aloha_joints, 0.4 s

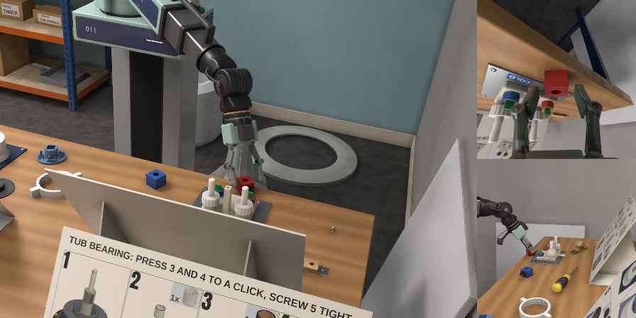R joints -51 76 65 65 -8 -46 15, 496 523 35, 39 33 -86, -65 76 0, 56. Torso joints 663. Base. Camera 1582 765 752, -83 -20 -51, -28 96 8
[-0.898, 1.328, 0.065, 0.065, -0.137, -0.806, 0.261, 0.59, 0.663, 0.000, 0.000, 0.000]

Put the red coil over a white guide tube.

[-0.898, 1.314, 0.066, 0.066, -0.139, -0.793, 0.263, 0.30, 0.663, 0.000, 0.000, 0.000]
